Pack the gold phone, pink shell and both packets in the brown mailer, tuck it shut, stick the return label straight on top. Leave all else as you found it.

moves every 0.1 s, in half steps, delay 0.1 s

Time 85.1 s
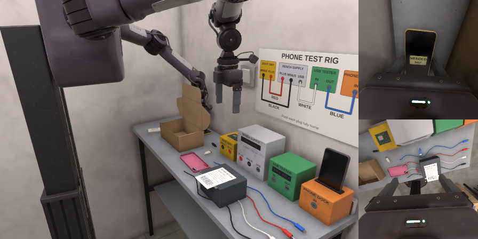C520 R537563449500600500530500405110e528474379 L521634568500600500411500454069e469512547

L489460505
L475450531
L456456557
L446464577
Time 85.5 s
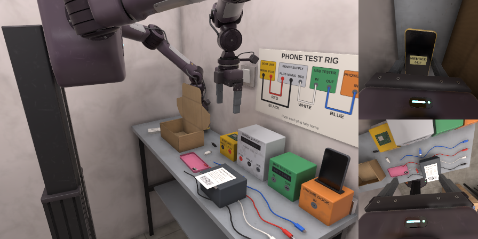C520 R537563449500600500530500405110e528474379 L517627573500600500411500454069e465506553

L447468585
L443468585
L436468574502500501500
L419468550
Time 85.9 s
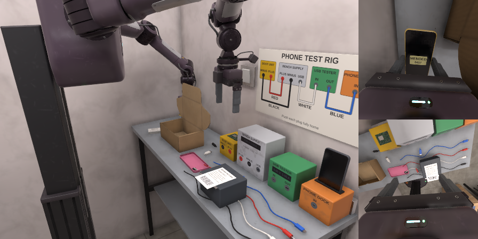C520 R537563449500600500530500405110e528474379 L505620592500600500411500454069e456501560

L407466521e420470538
L400464494
L402466465
L414472442e399484515
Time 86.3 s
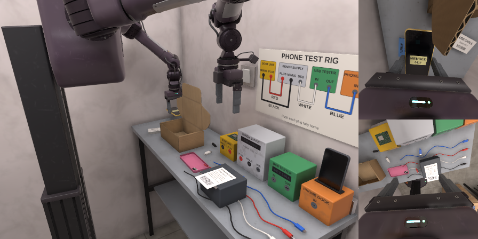C520 R537563449500600500530500405110e528474378 L485613595500600500411500454069e438493569

L431476425
L461480407
L493482398
L519488397
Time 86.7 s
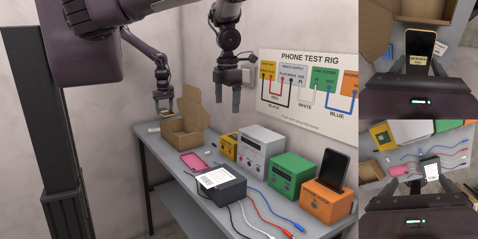C520 R537562449500600500530500405110e528474378 L473609577500600500411500454069e417490571

L537494398
L545496399
L548496401
L546500407
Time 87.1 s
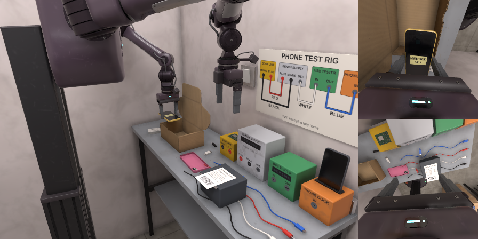C520 R537563449500600500530500405110e528474379 L482608556499600500411500454069e424491571

L543500418
L533502438
L526502457
L523502475
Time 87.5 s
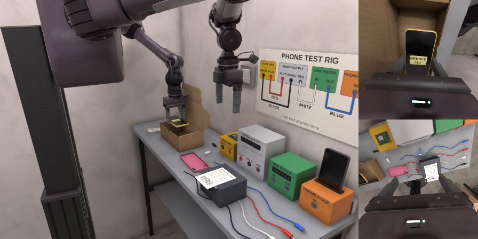C520 R537563449500600500530500405110e528474379 L490609540499600500411500454069e438493569

L520504483
L513502489
hold
hold
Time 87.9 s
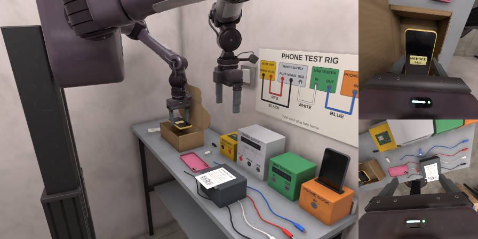C520 R537563449500600500530500405110e528474379 L494610537499600500411499454069e443495567

hold
L498518499
L500544500
L500564500501500498500
L503570500
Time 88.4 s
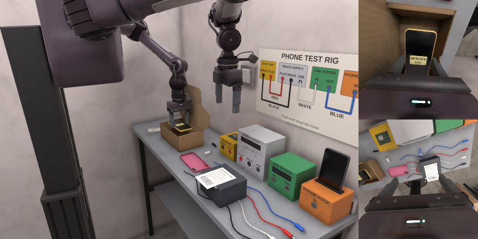C520 R537563449500600500530500405110e528474379 L494615537499600500411499454069e445497566

L500562500
L498548499
L497534498
L497524498498500499510
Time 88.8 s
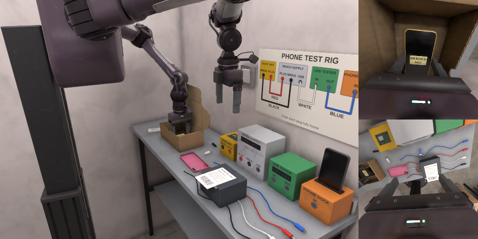C520 R537563449500600500530500405110e528474379 L495629538500600500411500454069e450505563

L498510499500500500509
hold
hold
L500498497
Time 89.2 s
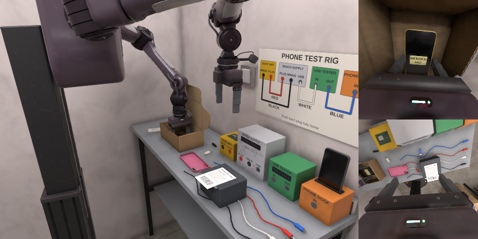C520 R537563449500600500530500405110e528474379 L495633538500600500411500454069e451507562

hold
hold
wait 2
L498476499
L498450499
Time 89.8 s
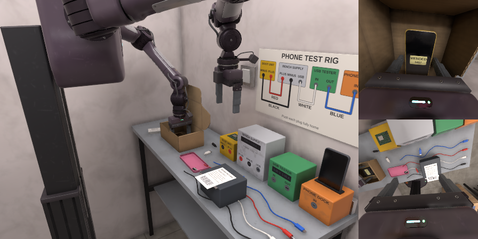C520 R537563449500600500530500405110e528474379 L495633538500600500411500454078e451507562

L498426499
L496416495498498499512
L495422489497500498500
L495438479494502498500
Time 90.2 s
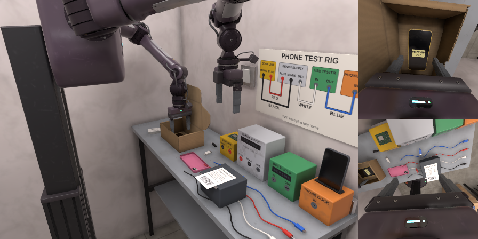C520 R537563449500600500530500405110e528474379 L495618537501600500412501453078e445499566

L501458451489502495500
L509474420485502494500
L519486403483502493500
L527496396482502491500e538512486
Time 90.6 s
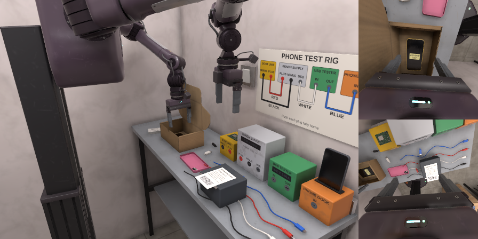C520 R537563449500600500530500405110e528474379 L495608527505600492411500455090e441496567

L528504394482502491500
L529510397482502491500
L529518400483504490500
L528524404483504490500
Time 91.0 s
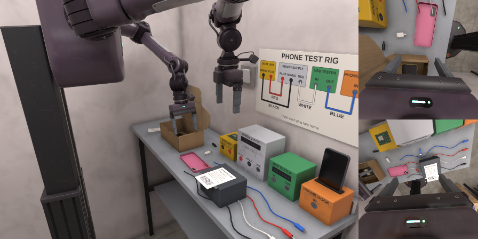C520 R537563449500600500530500405110e528474379 L502609504511597478410500456090e450500564

L523524415483502493500
L518522431486502492500
L513518452488502493500
L507514470489500495500
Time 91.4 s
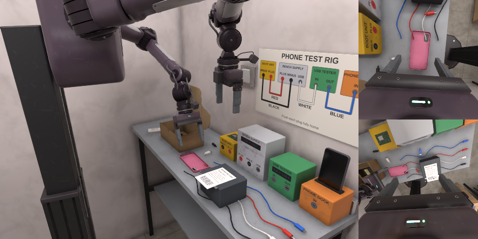C520 R537563449500600500530500405110e528474379 L508615486516593466409500458090e457508558

L502508487
hold
hold
hold
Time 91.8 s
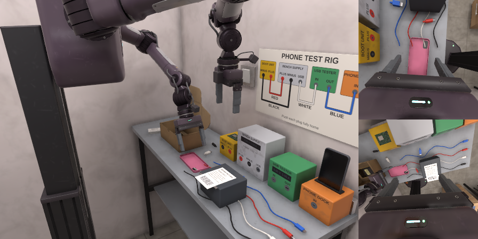C520 R537563449500600500530500405110e528474379 L509617482518591462409500458090e457511557

hold
hold
hold
L497500500
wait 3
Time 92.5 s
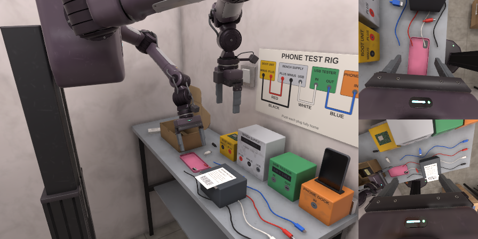C520 R537563449500600500530500405110e528474379 L509617482518591462409500458090e457511557

L497520498
L497544498
L496556499500502500500
L496554499
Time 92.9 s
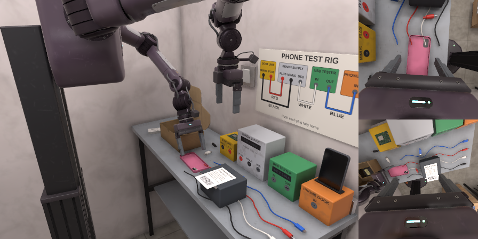C520 R537563449500600500530500405110e528474379 L509623482518591462409500458090e458514555

L496544499
L497530498
L498514499
hold
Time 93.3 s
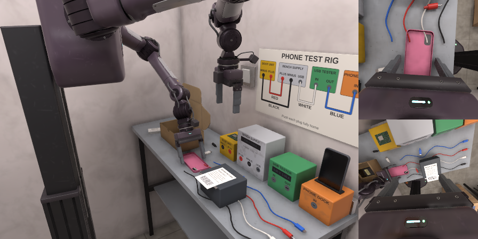C520 R537563449500600500530500405110e528474379 L508633482517591461409500459090e459519552

hold
L498498499500500500471
hold
hold
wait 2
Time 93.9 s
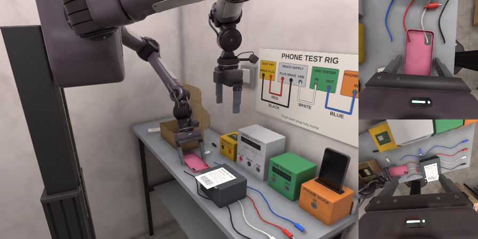C520 R537563449500600500530500405110e528474379 L508633482517591461409500459080e459519552

hold
hold
hold
L497478500
L498456503
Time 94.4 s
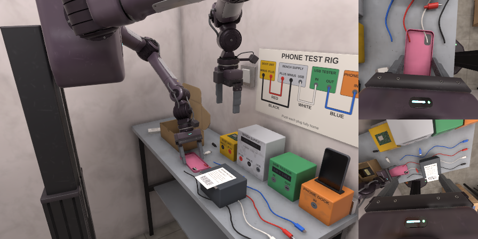C520 R537563449500600500530500405110e528474379 L508632482517591461409500459073e459519552

L500436510500498500500e495460524
L497424518
L495420526500498500500
L494428535
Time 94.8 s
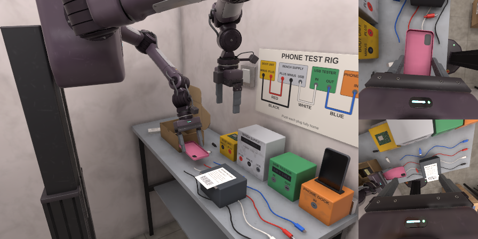C520 R537563449500600500530500405110e528474379 L508617485518591462409500458073e456511557

L487446548
L479466562500498500500
L473484577
L469494589500498500500
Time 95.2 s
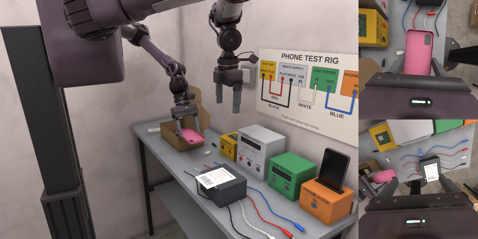C520 R537563449500600500530500405110e528474379 L505607498519591462410500457073e446503565

L469498594500498500500
L470500592500498500500
L469500589500496500500
L471500588
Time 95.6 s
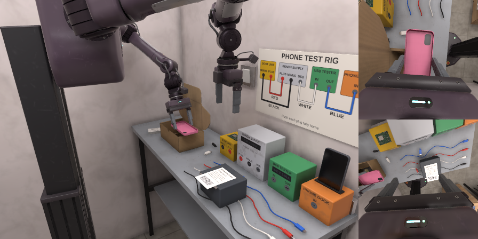C520 R537563449500600500530500405110e528474379 L498607519520590462411500455073e432498569

L474502575
L482506561502498501500
L491506546
L500506530e510496500
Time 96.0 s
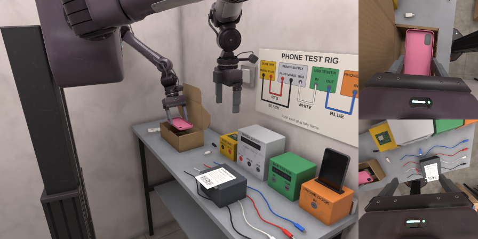C520 R537563449500600500530500405110e528474379 L494608535520591463411500453073e423496570

L502502514
hold
hold
hold
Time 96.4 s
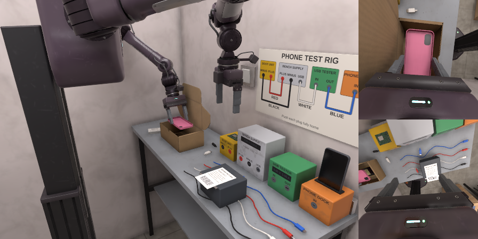C520 R537563449500600500530500405110e528474379 L494608538520591463411500453073e424495570

hold
L498520499
L500542497
L500558497
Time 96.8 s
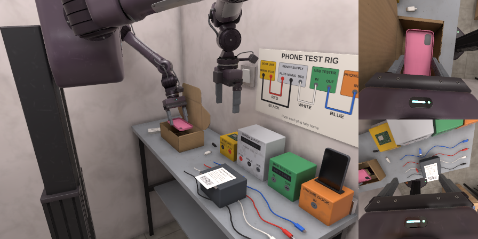C520 R537563449500600500530500405110e528474379 L494612538520591463411500453073e425496570

L500566500500500500500
L498558499
L500542497
L500530497
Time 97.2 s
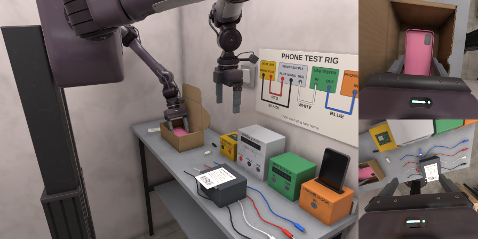C520 R537563449500600500530500405110e528474379 L494625538519591462411499454073e432502569

L497522498500500500510
L497512498500500500509
hold
hold
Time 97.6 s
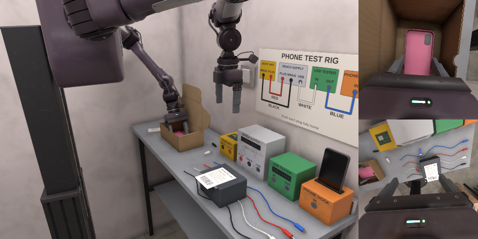C520 R537563449500600500530500405110e528474379 L494630538519591462411499454073e434505567

hold
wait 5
L500496497
hold
hold
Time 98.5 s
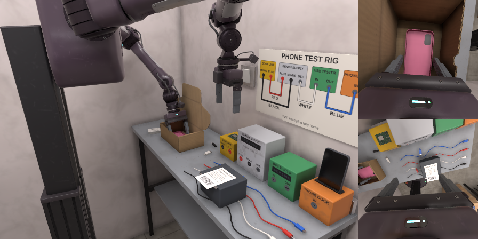C520 R537563449500600500530500405110e528474379 L494629538519591462411499454082e434505567

hold
L498474499
L498446499501500498504
L498420499501498498500
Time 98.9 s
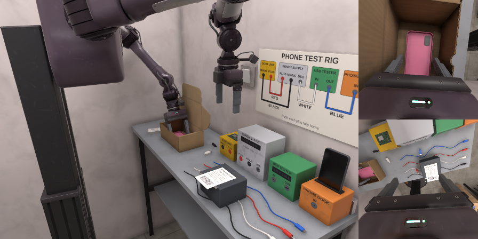C520 R537563449500600500530500405110e528474379 L494626538519591462411500454082e433504568

L496406495502492501500
L497416490503470502500
L498432486505450504500
L499442492505440506500
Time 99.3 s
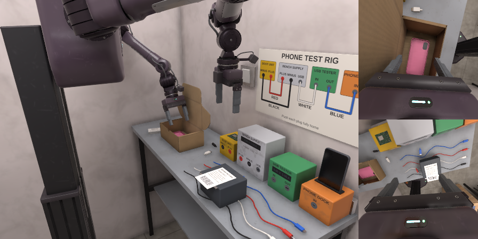C520 R537563449500600500530500405110e528474379 L494608537525591468420500440086e421496570

L500446500505438506500
L500448510504440508500
L499446522504440508500
L498442533504440508500
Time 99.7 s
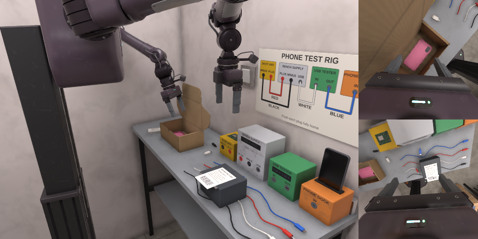C520 R537563449500600500530500405110e528474379 L494595539531594485456500410086e412492570

L494440545503440510500
L491440566501446508500
L490444582500456507500
L490460595499472504500
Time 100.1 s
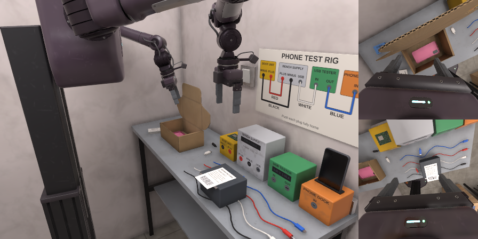C520 R537563449500600500530500405110e528474379 L493582552529596499498500400086e406489570

L493476601500484503500
L491488603500490503500
L496496604502490501500
L509506599502484501500
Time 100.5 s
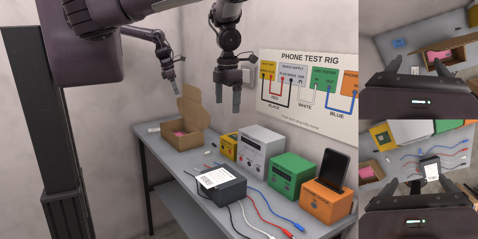C520 R537563449500600500530500405110e528474379 L491578575526596502511500401086e402488569

L523518591500480503500
Re500500503 L527546575500480503500e569506511
L523572559500482503500
L519584549502484501500
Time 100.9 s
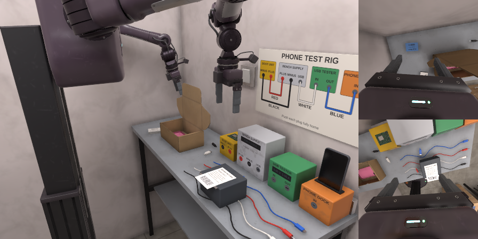C520 R537563449500600500530500405110e528474379 L496586594524597505525499403086e411489570

L508596536502484501500
L504596528502488501500
L503590522500492500500
L505570511500494500500
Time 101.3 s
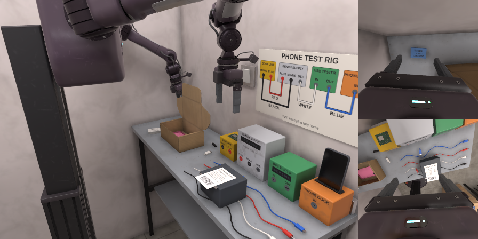C520 R537563449500600500530500405110e528474379 L499607603521597507534500406086e426495570

L502548501
L500522497
L497504498
hold
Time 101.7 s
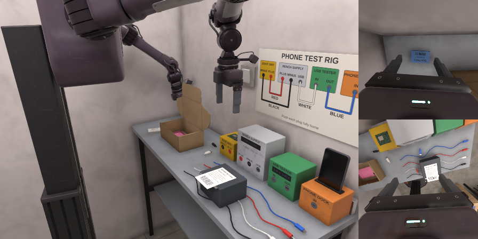C520 R537563449500600500530500405110e528474378 L500616604521597508536500407086e433501568

hold
L502520491500498500500
L508542486
L507554488503498500500
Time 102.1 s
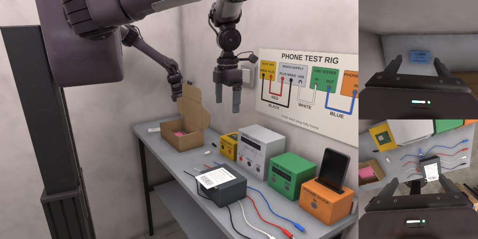C520 R537563449500600500530500405110e528474379 L500619603521597508537499407086e434502568

L503554492503498500500
L499542494
L498528496
L497512498
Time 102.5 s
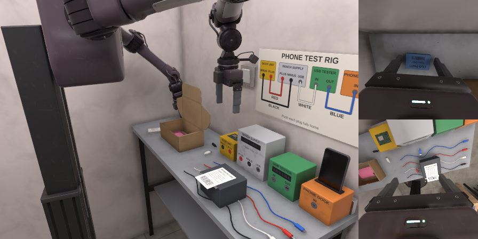C520 R537563449500600500530500405110e528474379 L501630602521597509538500407086e440510565

hold
hold
L500496497500500500471
hold
hold
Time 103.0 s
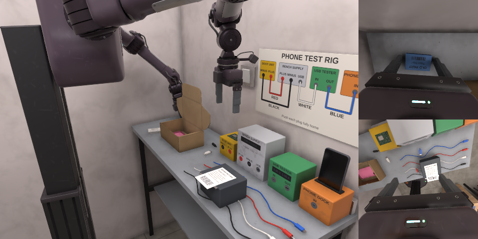C520 R537563449500600500530500405110e528474379 L501632602521597509538500407086e441511564

hold
hold
hold
hold
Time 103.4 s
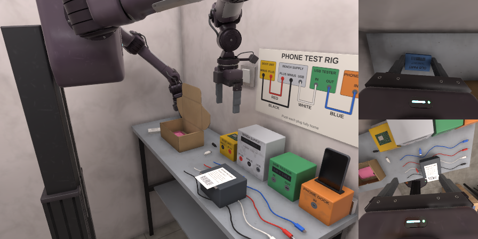C520 R537563449500600500530500405110e528474379 L501632602521597509538500407069e441511564

hold
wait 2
L495476496500502500500
L491456496500510500500
L472454502500528500500
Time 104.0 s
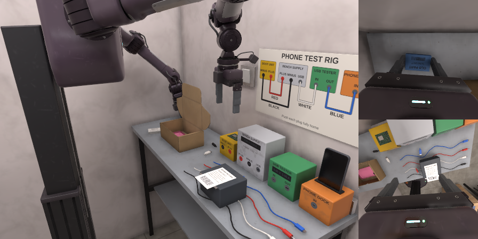C520 R537563449500600500530500405110e528474379 L501630602521597509537500407067e439510565

L450460503500544500500
L435460484500554500500e449454519
L429458458500556500500
L442458430500552500500
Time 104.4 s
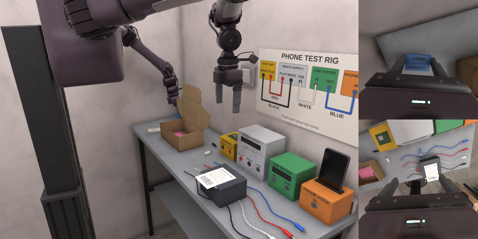C520 R537563449500600500530500405110e528474379 L492621602523597503508501400067e429500569

L456458411499550502500
L465460402499548502500
L471462402499546502500
L481464401499548502500
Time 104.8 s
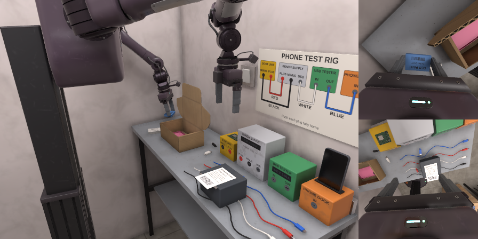C520 R537563449500600500530500405110e528474378 L481612584522597494469501405067e413492570

L495470399499550502500
L515482399500550500500
L531494401500552500500
L539500410499550502500
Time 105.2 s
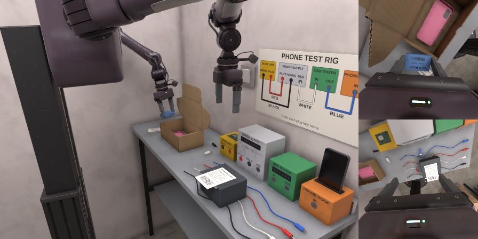C520 R537563449500600500530500405110e528474379 L480606562518598486436501423067e409491570

L541504424499544502500e572508503
L532506449500534500500e564506500
L525506473498524499500
L511502488498512499500
